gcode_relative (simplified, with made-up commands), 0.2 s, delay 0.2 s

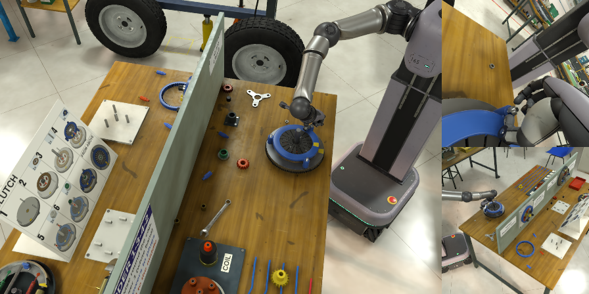R 471 -188 75, -4 1 -100, -98 19 4, 11, tips 14 23 90, 14 56 91, 6 36 61, -8 34 55. Base. Camera 1462 282 1244, -46 -43 -78, -69 73 0

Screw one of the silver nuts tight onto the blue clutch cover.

G91 G1 X-0.7 Y-1.6 Z0.9 A0.0 B0.1 C23.7 S11.1
